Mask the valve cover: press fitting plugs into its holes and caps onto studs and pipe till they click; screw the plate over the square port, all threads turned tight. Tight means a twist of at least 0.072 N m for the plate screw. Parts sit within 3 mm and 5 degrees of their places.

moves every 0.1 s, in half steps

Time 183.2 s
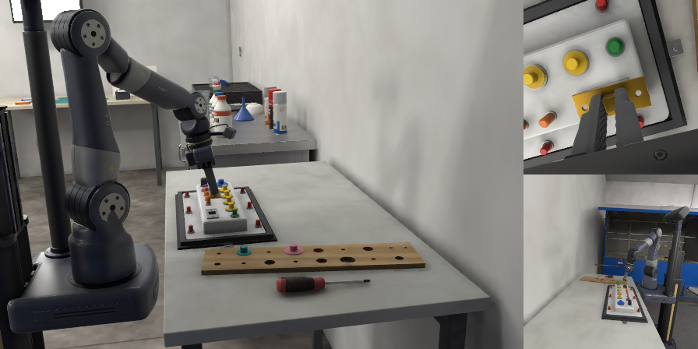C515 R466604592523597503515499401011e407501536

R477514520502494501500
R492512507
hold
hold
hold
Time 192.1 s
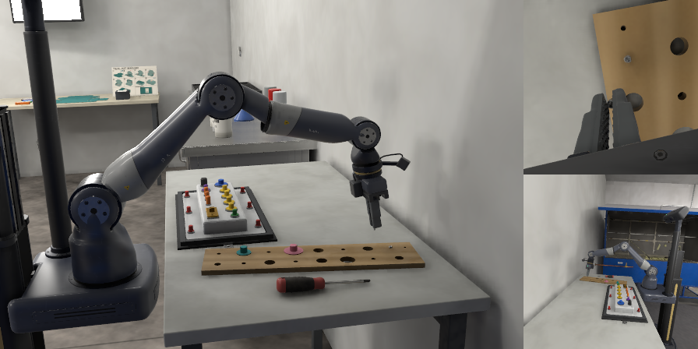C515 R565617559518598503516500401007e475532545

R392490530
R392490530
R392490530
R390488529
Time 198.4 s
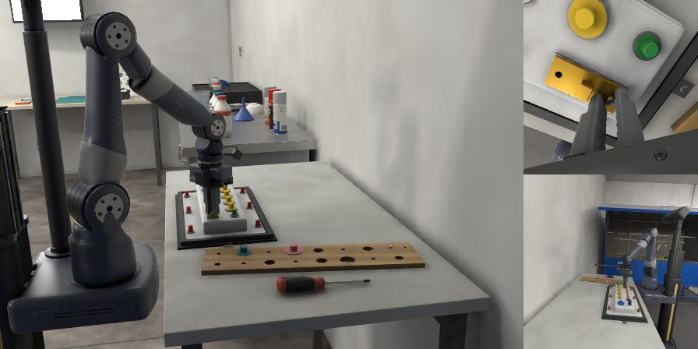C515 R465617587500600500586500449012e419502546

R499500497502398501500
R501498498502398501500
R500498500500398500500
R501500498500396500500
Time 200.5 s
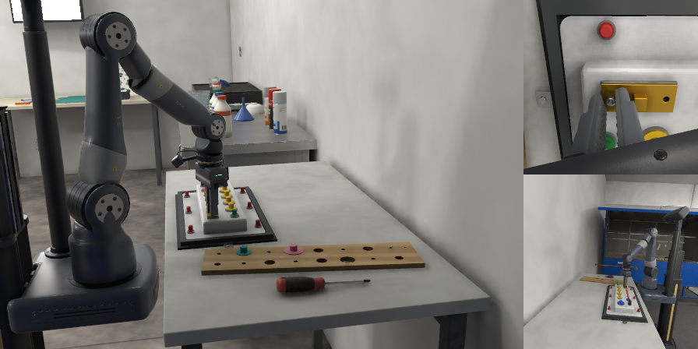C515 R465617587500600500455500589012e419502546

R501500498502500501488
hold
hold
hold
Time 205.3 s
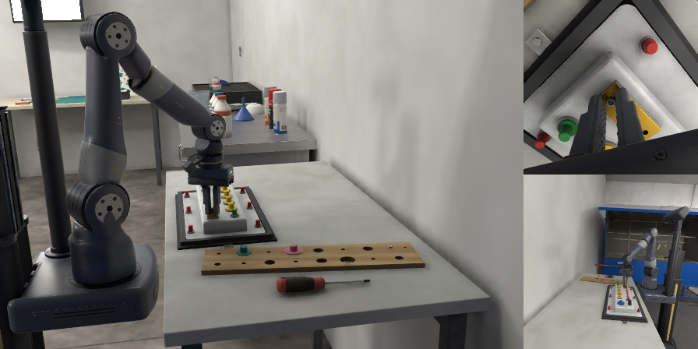C515 R465618587501600500402501518013e419502546

R498498499502388501500
R498498499501388503500
R501500498500388500500
R501500498500390500500
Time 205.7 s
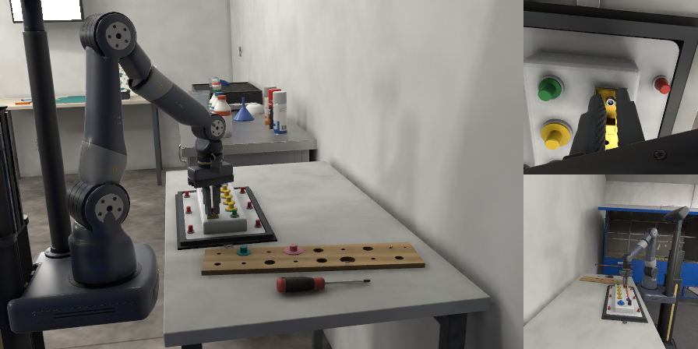C515 R465618587500600500415500447013e419502546

R501500498502390501500
R500500500502388501500
R499500497502388501500
R499498497500388500500
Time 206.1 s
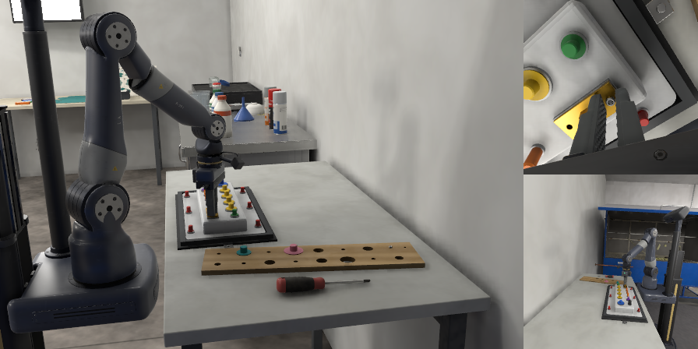C515 R465618587500600500491500400013e419502546

R501498498500390500500
R500500500502388501500
R500500500502388501500
R499500497500390500500
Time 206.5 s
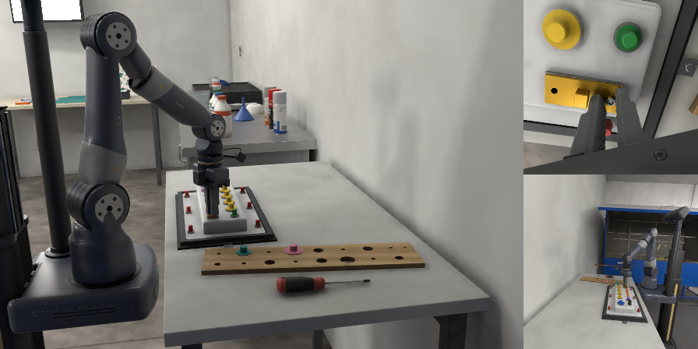C515 R465618587500600500567500426013e419502546

R499498497500388500500
R500498500502388501500
R500500500502390501500
R501500498500390500500
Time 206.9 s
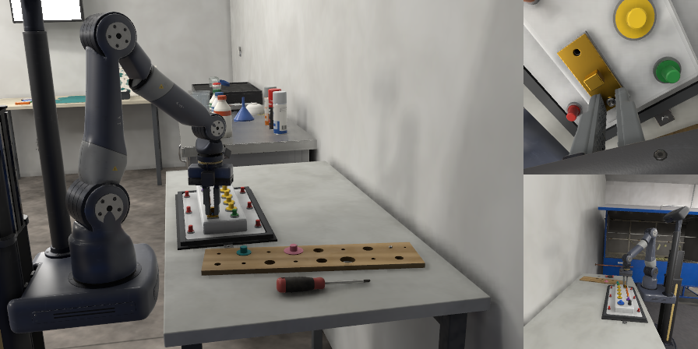C515 R465618587500600500600500499013e419502546

R501500498500388500500
R501500498502390501500
R499500497502388501500
R499498497503388499500
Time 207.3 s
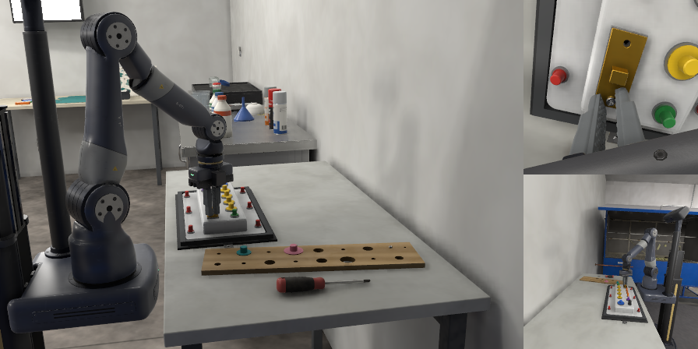C515 R465618587500600500576500565013e419502546

R500498500501388498500
R500500500500388500500
R498500499500390500500
R499498497502390501500
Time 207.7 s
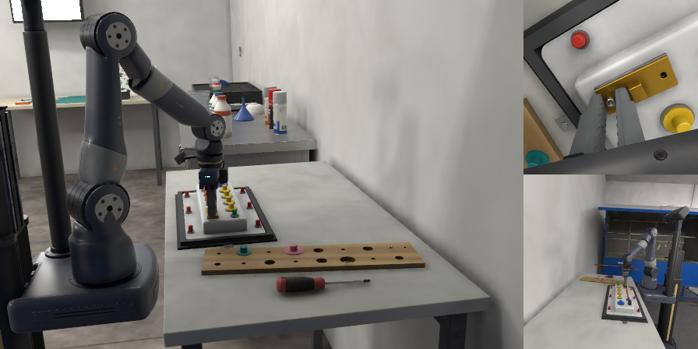C515 R465618587500600500502500600013e419502546

R501498498502398501500
R501500498500434500500
R501500498500474500500
hold
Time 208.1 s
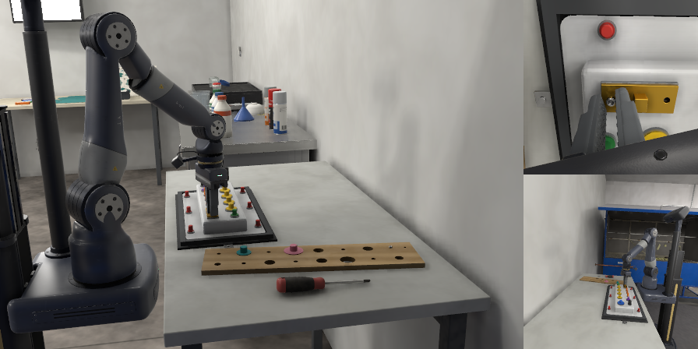C515 R465618587500600500454500589013e419502546

hold
hold
R498498499500500500487
hold
hold
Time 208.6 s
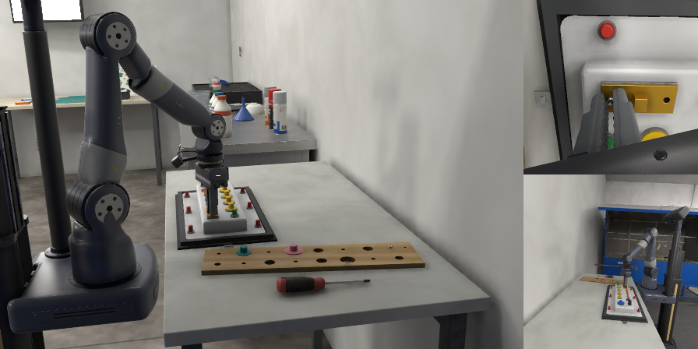C515 R465618587500600500454500589008e419502546

hold
R501500498500508500500
R501500498500546500500
R501500498500588500500
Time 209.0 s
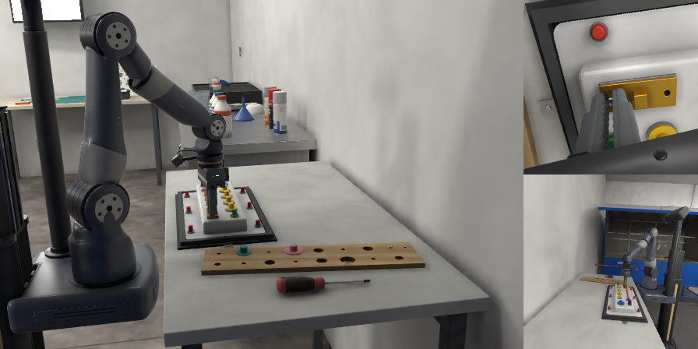C515 R465618587500600500476500597008e419502546

R501500498498608499500
R501500498498612499500
R501500498498610499500
R501500498498610499500
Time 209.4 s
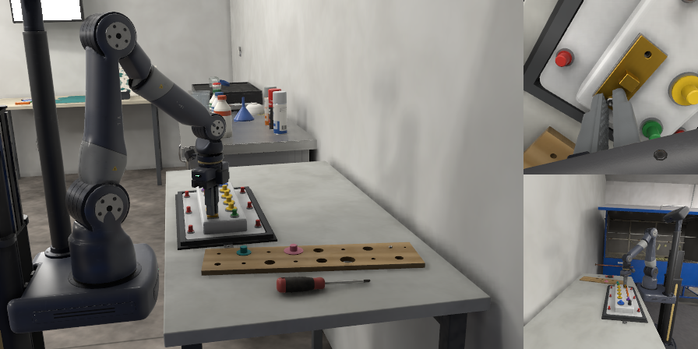C515 R465618587500600500555500584008e419502546

R501500498498610499500
R501500498500612500500
R499500497500610500500
R499500497498610499500
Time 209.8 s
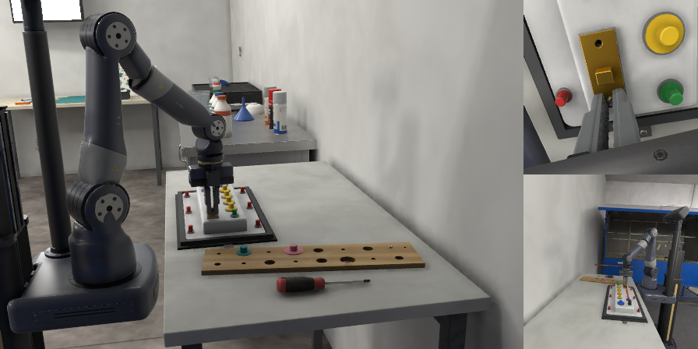C515 R465618587500600500599500516008e419502546

R499500497498612499500
R499498497498612499500
R499498497500610500500
R499498497500612500500
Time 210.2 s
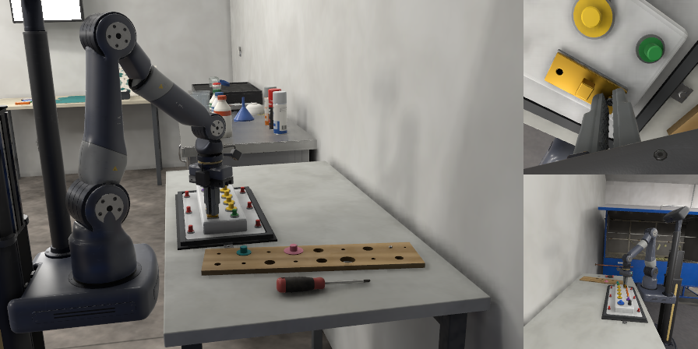C515 R465618587500600500579500438008e419502546

R499498497500612500500
R499498497500610500500
R499498497499612502500
R499498497497610501500
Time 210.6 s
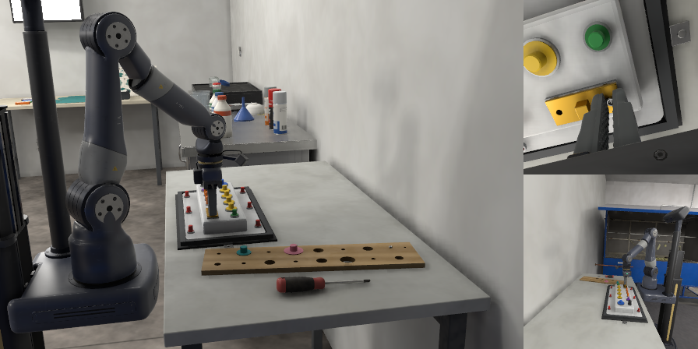C515 R465618587500600500518500402008e419502546

R499498497498612499500
R498498499498610499500
R498498499500612500500
R498498499500610500500
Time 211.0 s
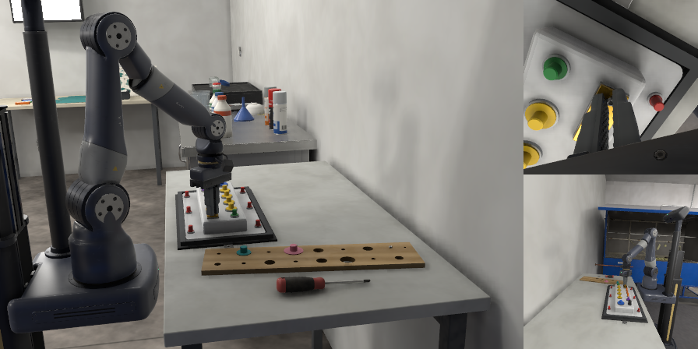C515 R465618587500600500432500427008e419502546

R498498499500612500500
R498498499500612500500
R498498499500612500500
R498498499500612500500
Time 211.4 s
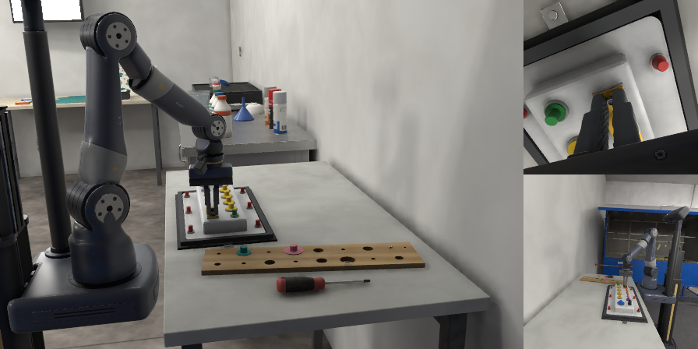C515 R465618587500600500400500501008e419502546

R500498500498610499500
R500498500498602499500
R500498500500564500500
R500498500501524498500
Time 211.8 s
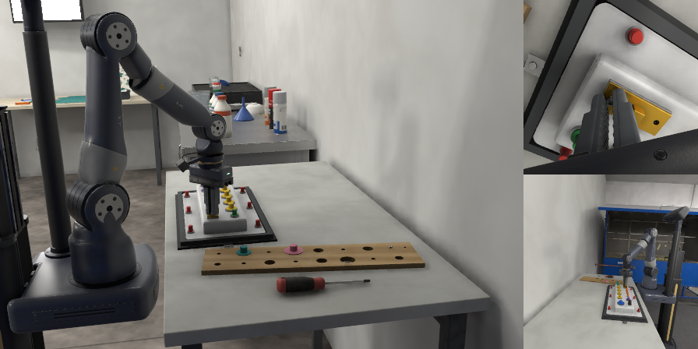C515 R465618587500600500418500557008e419502546

hold
hold
R500498500502500501510
R500498500502500501505
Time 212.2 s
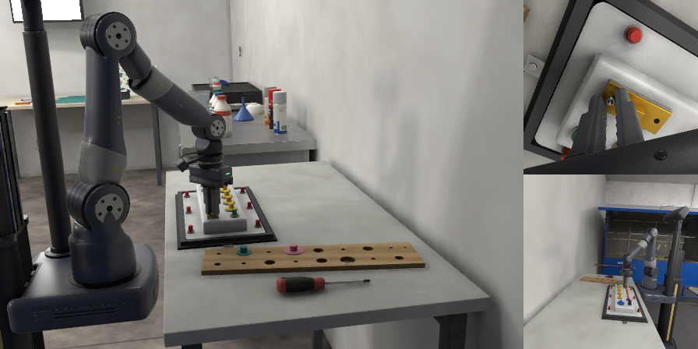C515 R465618587500600500418500558016e419502546

hold
R499500497
R499500497500492500500
R499500497500454500500
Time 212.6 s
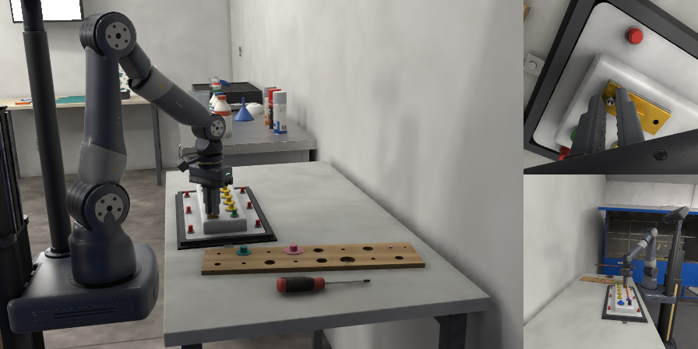C515 R465618587500600500415500552013e419502546

R501498498500412500500
R501498498500392500500
R500500500500388500500
R498500499502390501500
